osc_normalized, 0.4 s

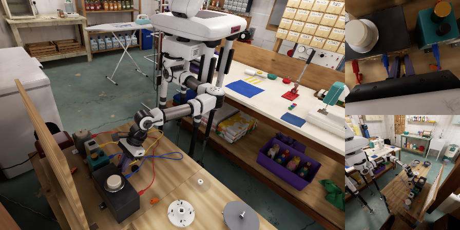R 814 197 59, 49 -9 -87, -18 -98 0, 12. Base. Camera 1139 639 710, -68 -46 -58, -61 79 9

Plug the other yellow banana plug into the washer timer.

[0.032, -0.005, 0.001, 0.000, 0.000, 0.000, 1.00, 0.000, 0.000, 0.000]
